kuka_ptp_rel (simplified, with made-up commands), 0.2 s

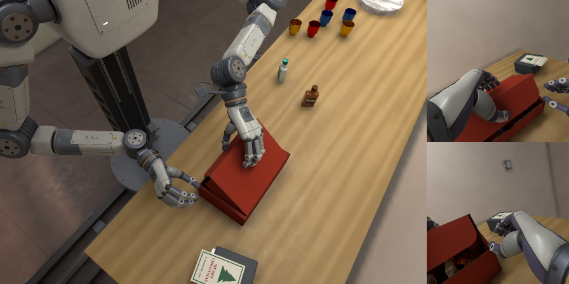R joints -9 29 -40 108 -74 -50 155, 488 -158 88, 82 42 -38, 55 -75 36, 24, tips 19 29 124, 21 68 125, 4 68 125, -12 69 121, -28 71 109. L joints 51 32 -79 112 14 -57 85, 523 -22 147, 13 -40 -90, -97 14 -21, 67, tips 16 -4 124, 21 -86 125, 4 -86 125, -13 -86 122, -27 -89 109. Torso joints 739. Base. Camera 705 -334 823, -33 39 -86, 76 65 0

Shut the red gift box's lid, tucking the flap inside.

R: PTP_REL {A1 -0.05, A2 0.03, A3 -0.02, A4 -0.09, A5 -0.18, A6 0.00, A7 0.24}
R: GRIP(30.5)
R: SET_thumb({thumb_x -1.7, thumb_y -1.8, thumb_z 0.1})
L: PTP_REL {A1 -3.00, A2 -0.23, A3 -1.27, A4 -1.19, A5 -8.47, A6 2.14, A7 2.67}
L: GRIP(63.0)
L: SET_thumb({thumb_x 0.3, thumb_y -0.7, thumb_z 1.0})
